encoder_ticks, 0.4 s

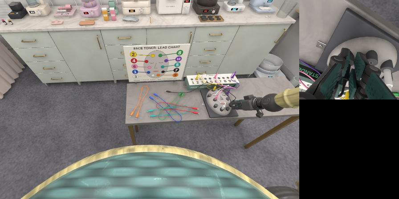R joints 135 53 -12 113 137 -10 152, 625 -536 80, 52 17 -84, -31 95 -1, 11. Torso joints 789. Base. Camera 123 -1 809, 60 0 -80, 0 -100 0
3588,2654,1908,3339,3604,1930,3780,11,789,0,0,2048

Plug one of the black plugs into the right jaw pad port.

3576,2653,1915,3335,3606,1932,3782,6,787,0,0,2048
